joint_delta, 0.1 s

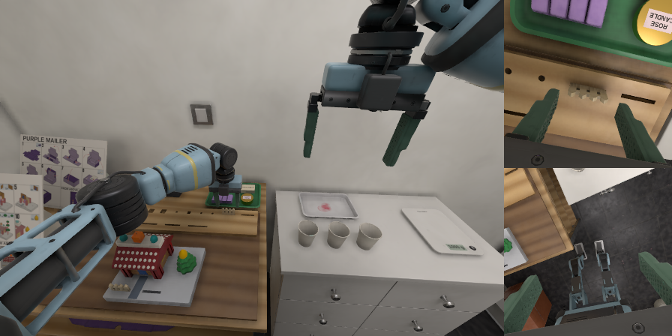R joints 127 18 -72 85 -69 115 -105, 426 -73 441, 0 0 -100, 0 -100 0, 110. L joints 94 20 -84 48 81 -85 37, 633 220 82, 1 0 -100, 15 -99 0, 64. Torso joints 486. Base. Camera 141 19 580, 82 18 -54, 21 -98 0

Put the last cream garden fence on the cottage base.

L485492500483493515492500 B500500500
